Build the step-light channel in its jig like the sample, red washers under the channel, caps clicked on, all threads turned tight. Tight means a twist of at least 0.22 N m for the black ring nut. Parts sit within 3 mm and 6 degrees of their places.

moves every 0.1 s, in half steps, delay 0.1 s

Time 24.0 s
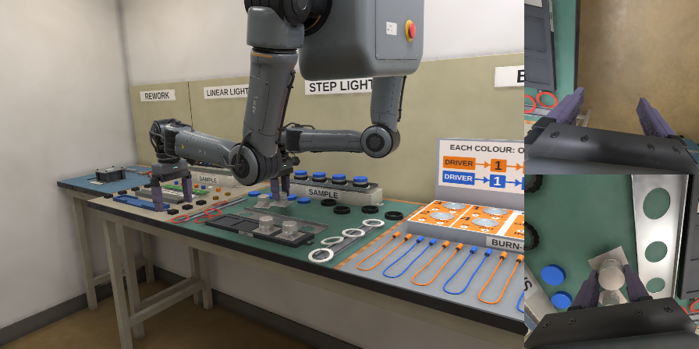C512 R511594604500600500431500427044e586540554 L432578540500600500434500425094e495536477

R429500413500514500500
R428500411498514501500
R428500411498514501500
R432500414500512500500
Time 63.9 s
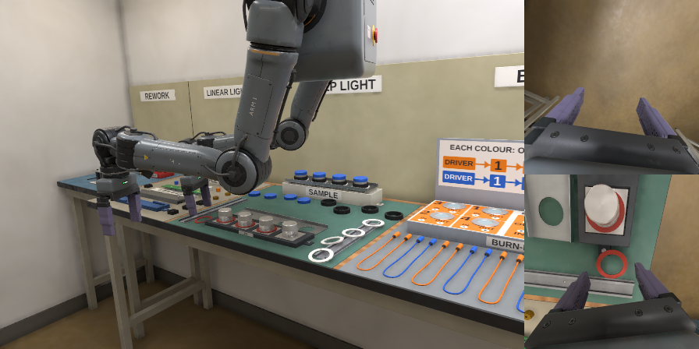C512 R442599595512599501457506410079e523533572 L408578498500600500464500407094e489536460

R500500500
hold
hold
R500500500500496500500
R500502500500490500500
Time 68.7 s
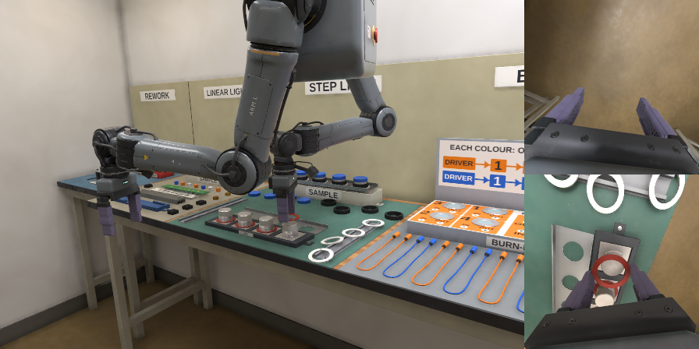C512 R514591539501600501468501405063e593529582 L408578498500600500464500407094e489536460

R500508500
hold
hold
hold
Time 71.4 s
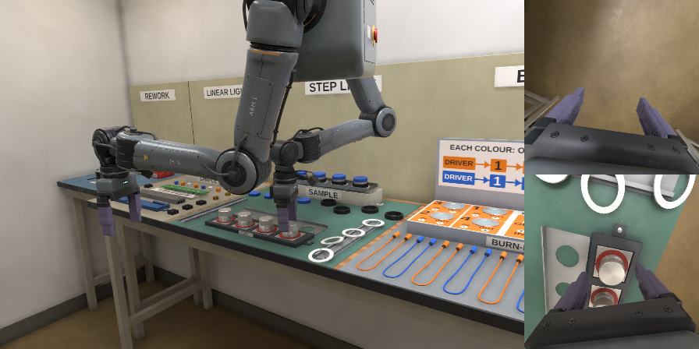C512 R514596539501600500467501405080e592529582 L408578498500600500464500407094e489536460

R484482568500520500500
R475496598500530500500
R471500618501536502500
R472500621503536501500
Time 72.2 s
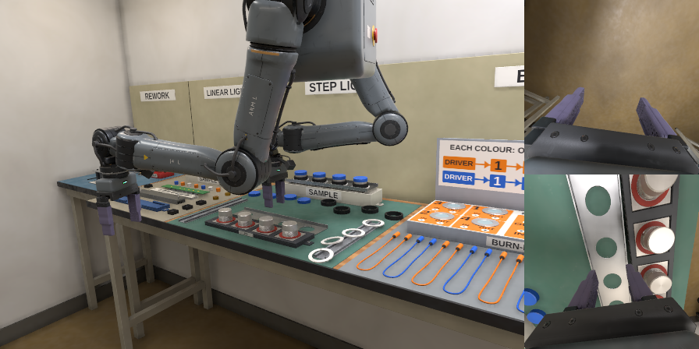C512 R506592577500600499433500426050e593531550 L408578498500600500464500407094e489536460

R497524508503502501500
R498520501
R498512501
R498506501
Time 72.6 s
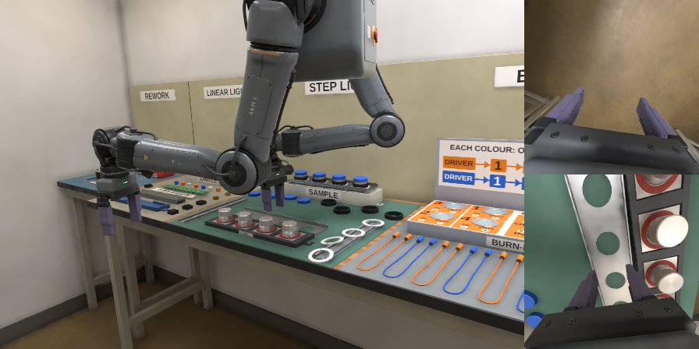C512 R505596579500600500432500427050e591532550 L408578498500600500464500407094e489536460

R500502500
hold
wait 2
R500510500
R502520499
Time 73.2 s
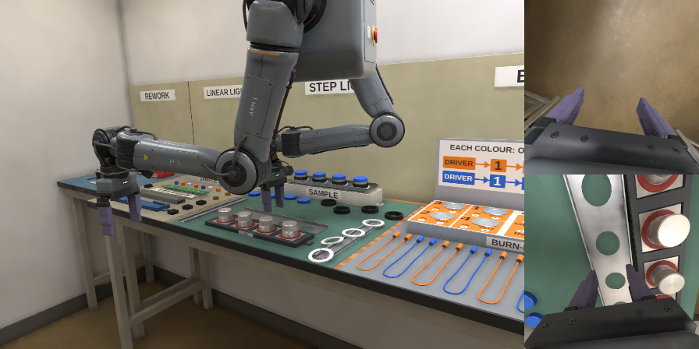C512 R505596579500600500432500427050e590532550 L408578498500600500464500407094e489536460

R500532500
R500542500
R500536500
R500524500500500500514
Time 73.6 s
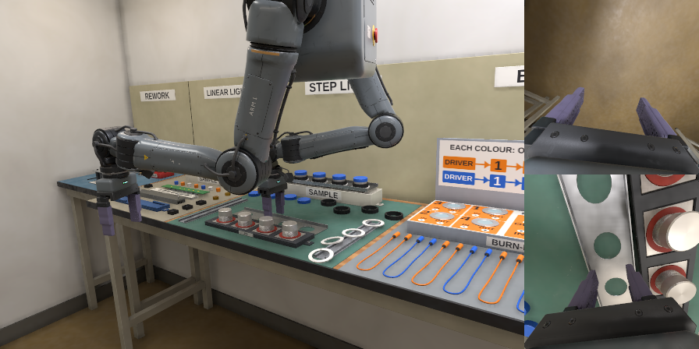C512 R505603579500600500431500427050e589532549 L408578498500600500464500407094e489536460

R500512500
R500504500
hold
hold
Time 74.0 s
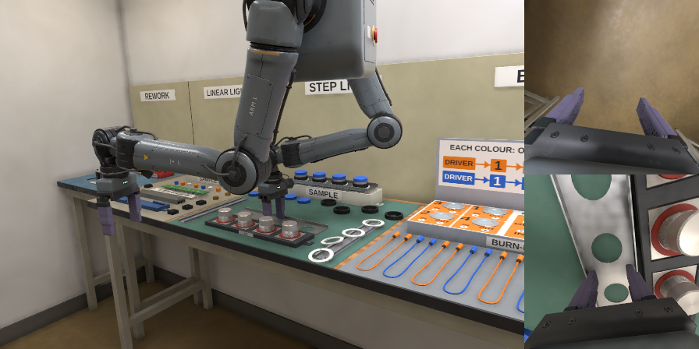C512 R505607579500600500431500427051e589533549 L408578498500600500464500407094e489536460

R500500500
hold
hold
R500488500
R500470500
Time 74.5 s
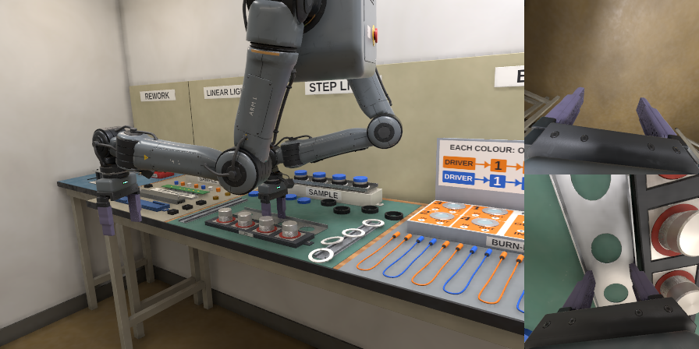C512 R505606579500600500432500427061e589533549 L408578498500600500464500407094e489536460

R500444500
R496426495
R482436479500498500500
R467458460
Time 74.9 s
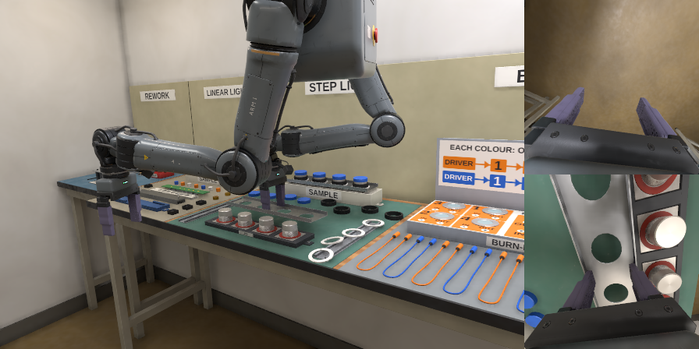C512 R505594578500600500432500427061e591532550 L408578498500600500464500407094e489536460

R449480437500496500500
R438494422
R447500434500496500500
R465500454
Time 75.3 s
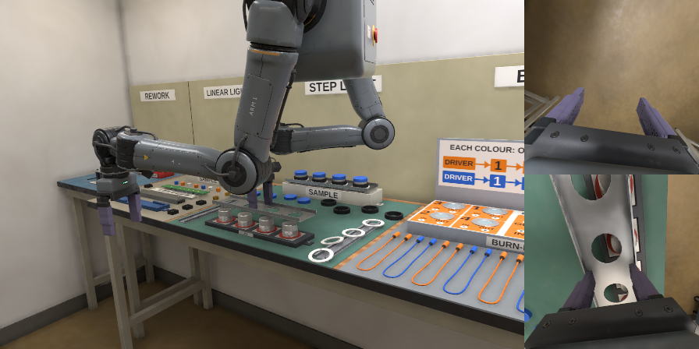C512 R493590564500600501433501425061e585535562 L408578498500600500464500407094e489536460

R483504477
R494506492
R497506499
hold
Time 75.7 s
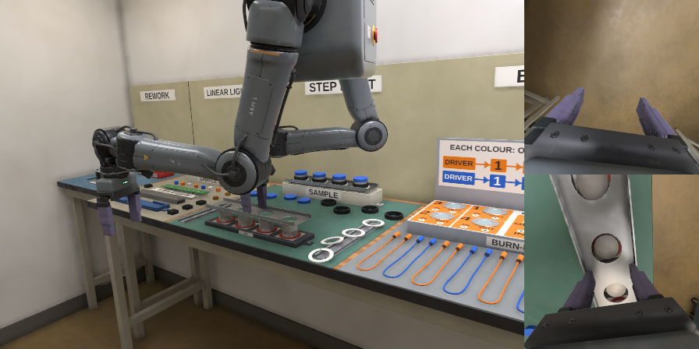C512 R490591560500600500434501425061e580537564 L408578498500600500464500407094e489536460

R500500500
hold
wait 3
R500504500500498500500
R500508500
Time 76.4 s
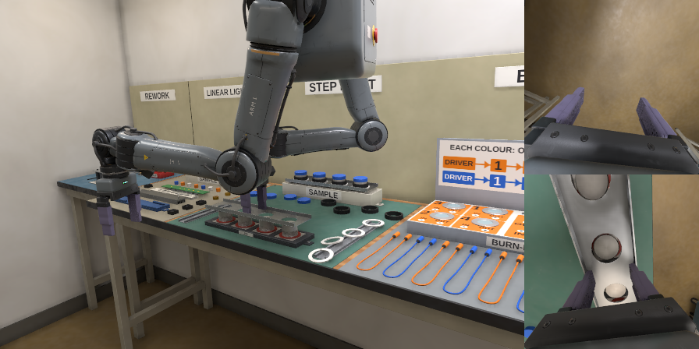C512 R490592560500600500434500425061e580537564 L408578498500600500464500407094e489536460

R500516500
R500522500
R500526500
R501526502
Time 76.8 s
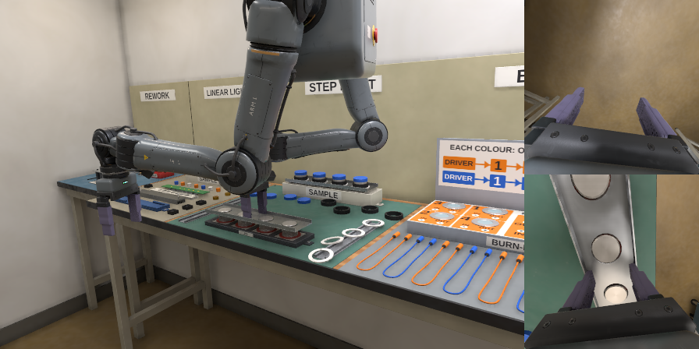C512 R490596560500600500435500424061e580537564 L408578498500600500464500407094e489536460

R500526500
R500524500
R498516501
R500508500
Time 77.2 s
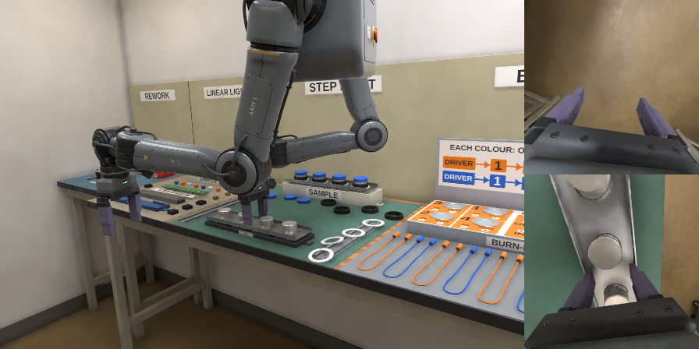C512 R490602560500600500435500424061e580537563 L408578498500600500464500407094e489536460

R500504500
R500500500
hold
R500498500500500500490
R500500500500500500490
R500500500500500500490
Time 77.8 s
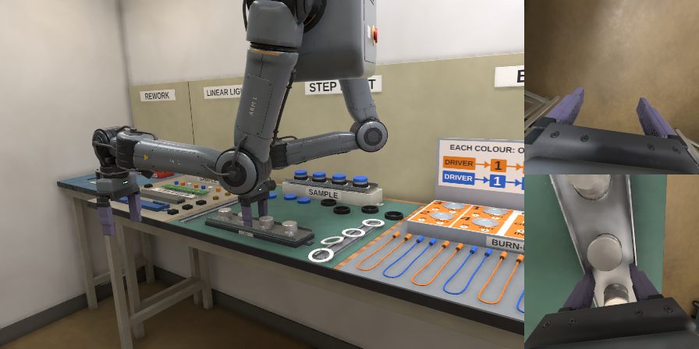C512 R490603560500600500435500424061e580537562 L408578498500600500464500407094e489536460

hold
hold
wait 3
R500486500
R500470500500500500529
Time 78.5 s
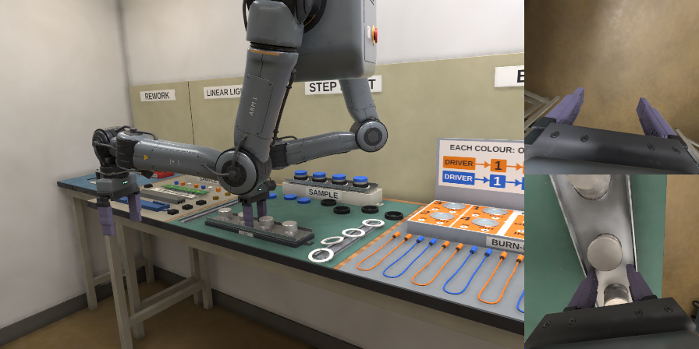C512 R490603560500600500435500424051e580537562 L408578498500600500464500407094e489536460

R505456498
R516448491499498498500
R543464473496492495500
R572486455493490494500
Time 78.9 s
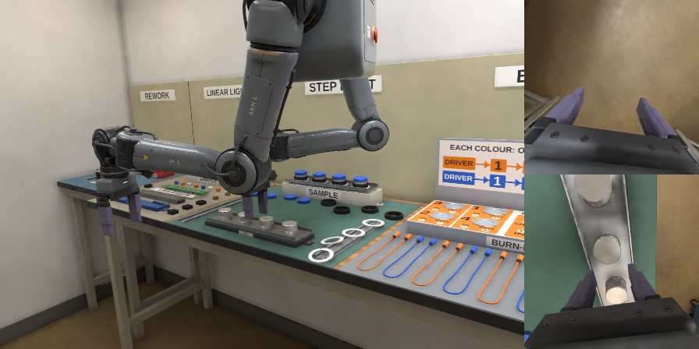C512 R491593559500600500435500424064e582536564 L408578498500600500464500407094e489536460

R598498440490486493500
R612500431490484491500
R615500428489484490500
R616500430489484490500
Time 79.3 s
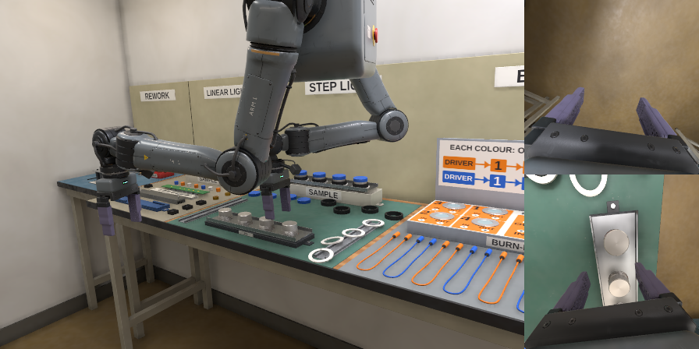C512 R511592546506600494443498418080e597529563 L408578498500600500464500407094e489536460

R612500431490486491500
R605500436492486491500
R579502452492488492500
R548506470496492495500
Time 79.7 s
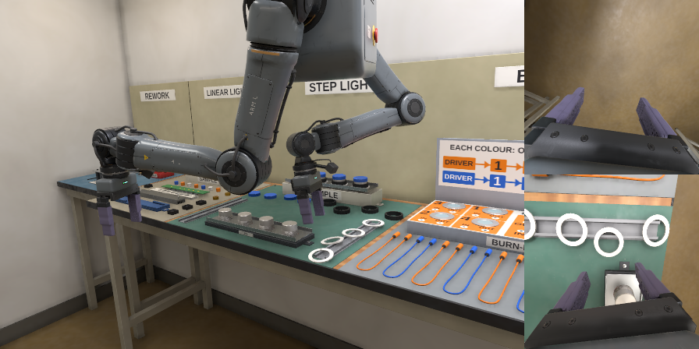C512 R536592531514598488453496412080e611519571 L408578498500600500464500407094e489536460

R523520483
R505532496499500498500
R499528498
R499518498
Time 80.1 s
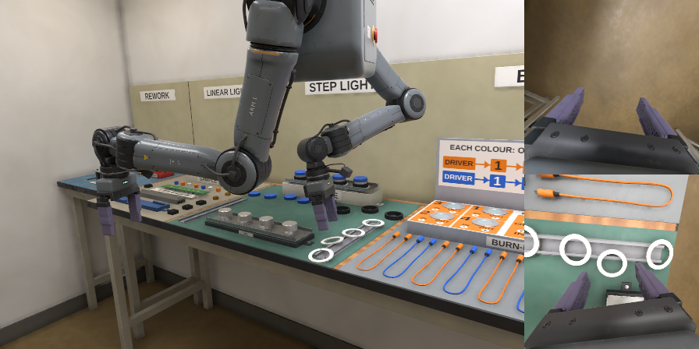C512 R543596527517598486456495410080e612518572 L408578498500600500464500407094e489536460

R501510502
hold
R500500500
hold
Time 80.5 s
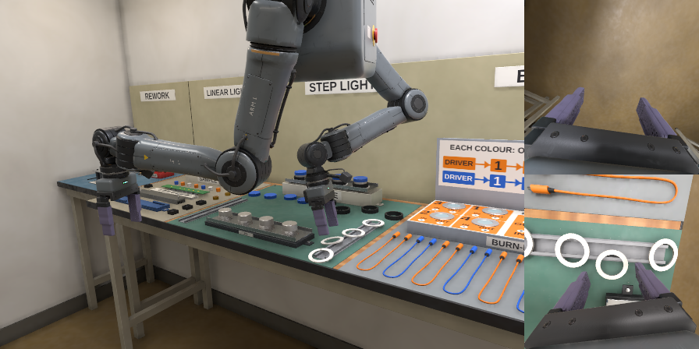C512 R543598527517598486456495411080e612518570 L408578498500600500464500407094e489536460

hold
R499506498501500502500
R503514497
R505528498501500502500
R507536495
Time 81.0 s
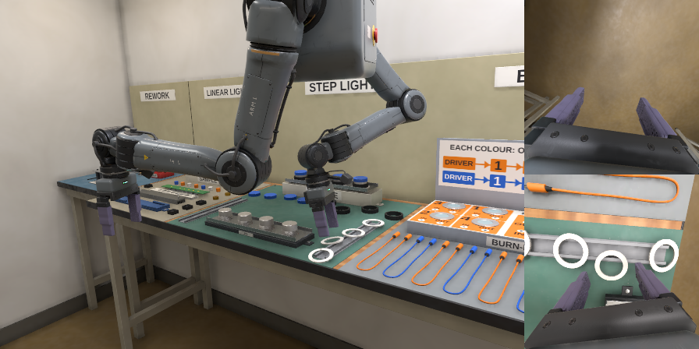C512 R543600526516598486456495410080e612518571 L408578498500600500464500407094e489536460

R502530495
R501518497
hold
hold
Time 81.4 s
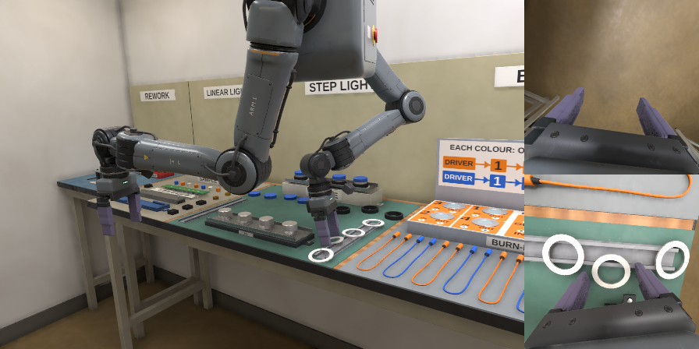C512 R544606526516598487456495410080e611519570 L408578498500600500464500407094e489536460

hold
R500502500500500500480
hold
hold
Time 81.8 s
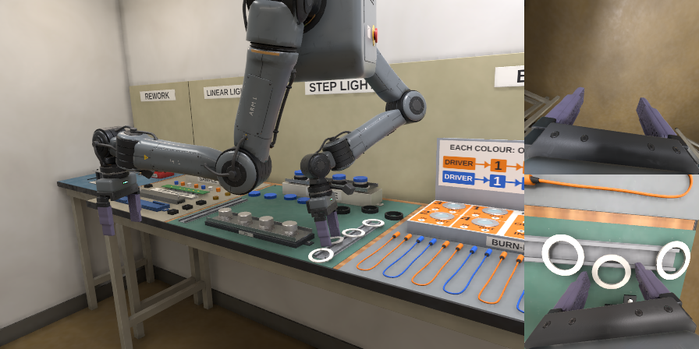C512 R544606526515598486456494410080e611519570 L408578498500600500464500407094e489536460

hold
hold
hold
hold
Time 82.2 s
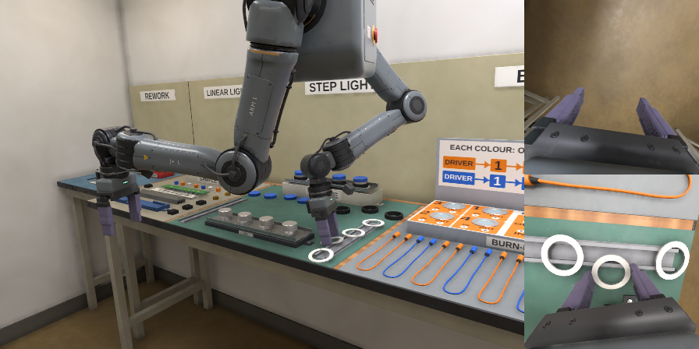C512 R544606525515598486456494411064e611519569 L408578498500600500464500407094e489536460

hold
R501490502
R501474502
R495448504500502500500
R484430509501508502500
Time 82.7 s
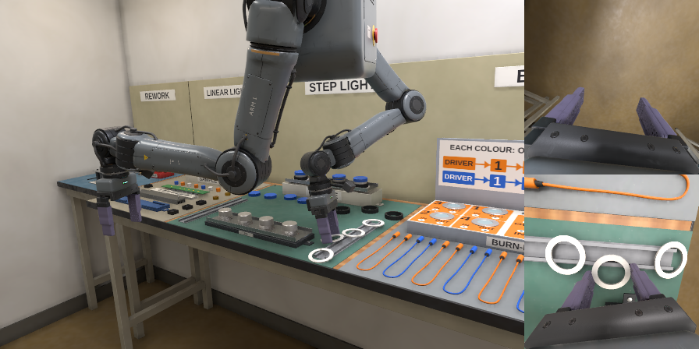C512 R544603526516598487456495410064e611519572 L408578498500600500464500407094e489536460

R459440527503522503500
R430464546503536503500
R411484556503546503500
R404496564506554504500e466532421
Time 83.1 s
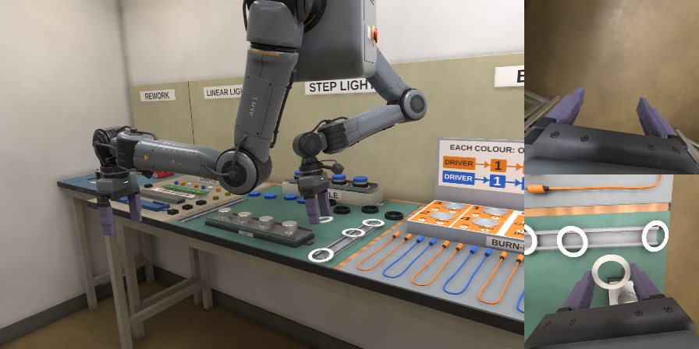C512 R535591532511598486442495419064e612518568 L408578499500600500464500407094e489536460

R397500573509556505500e444542446
R398502575508554503500e430548470
R399500573509554500500e419550490
R398500571509556500500e414548507
